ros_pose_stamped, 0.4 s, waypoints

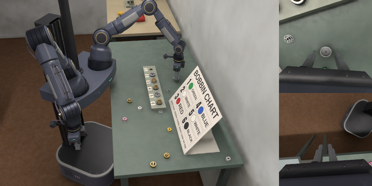R 308 -481 163, 0 0 -100, -50 86 0, 15. L 515 378 48, 0 0 -100, -18 98 0, 56. Base. Camera 890 -1094 1155, -31 70 -65, 91 41 0
right_pose: {position: {x: 0.3078, y: -0.4808, z: 0.1631}, orientation: {x: 0.261, y: -0.965, z: -0.001, w: 0.001}}
right_gripper: {position: 0.0149}
left_pose: {position: {x: 0.5147, y: 0.3778, z: 0.0481}, orientation: {x: 0.090, y: -0.996, z: 0.002, w: 0.001}}
left_gripper: {position: 0.0562}
base: {forward: 0.0000, left: 0.0000, turn_left: 0.000}

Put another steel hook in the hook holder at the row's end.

right_pose: {position: {x: 0.3080, y: -0.4807, z: 0.1631}, orientation: {x: 0.261, y: -0.965, z: -0.001, w: 0.001}}
left_pose: {position: {x: 0.5147, y: 0.3783, z: 0.0255}, orientation: {x: 0.090, y: -0.996, z: 0.001, w: -0.001}}
base: {forward: 0.0000, left: 0.0001, turn_left: 0.000}
